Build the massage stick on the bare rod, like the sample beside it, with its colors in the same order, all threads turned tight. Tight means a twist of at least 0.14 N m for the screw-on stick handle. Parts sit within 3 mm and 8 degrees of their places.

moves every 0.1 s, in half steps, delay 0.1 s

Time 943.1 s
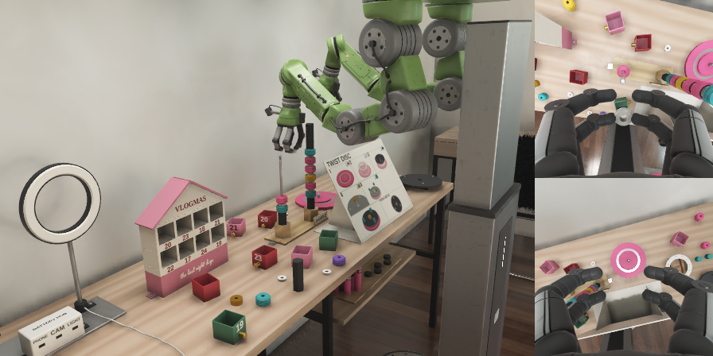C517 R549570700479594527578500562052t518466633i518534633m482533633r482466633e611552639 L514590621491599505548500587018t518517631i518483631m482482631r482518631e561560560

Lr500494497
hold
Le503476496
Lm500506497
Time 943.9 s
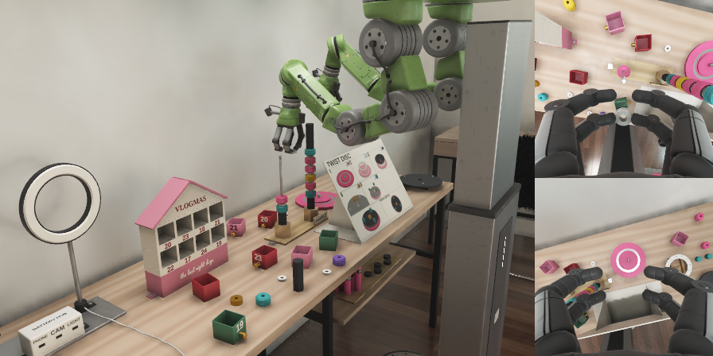C517 R549570700479594527578500562052t518466633i518534633m482533633r482466633e611552639 L514590620491599506548499588018t518517631i518483631m482482631r482518631e561560560

Le503476496
hold
Lr500493497e500482498
L493498503
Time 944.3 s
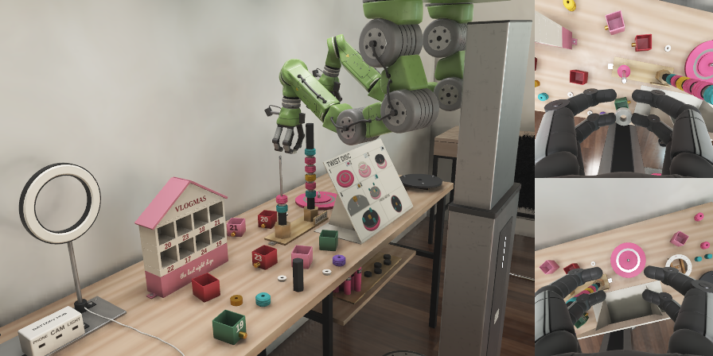C517 R549570700479594527578500562052t518466633i518534633m482533633r482466633e611552639 L514590620491599506548500588018t518517631i518483631m482482631r482518631e561559559

L478496511
L465496517e476484523
L461500521m500507497
L465506517
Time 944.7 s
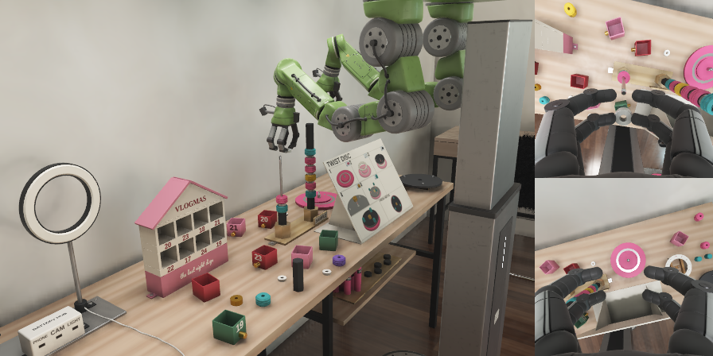C517 R549570700479594527578500562052t518466633i518534633m482533633r482466633e612552639 L507590624491599505548500588018t518517631i518483631m482482631r482518631e556557564

L474508512
L483508508
L494510501
L500510498m500508496
